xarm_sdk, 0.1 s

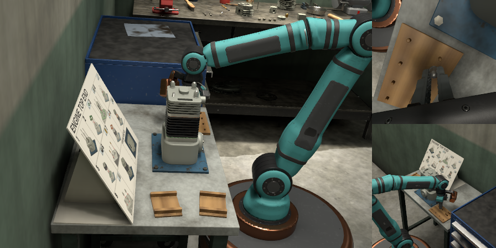R 383 -76 32, 0 0 -100, 82 58 0, 12. Camera 665 1305 728, -17 -88 -45, -98 15 9
arm.set_servo_cartesian([383.0, -76.4, 32.0, 180.0, 0.3, 125.2])
arm.set_gripper_position(93)

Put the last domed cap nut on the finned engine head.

arm.set_servo_cartesian([382.9, -76.2, 52.2, 180.0, 0.2, 126.4])
arm.set_gripper_position(1)
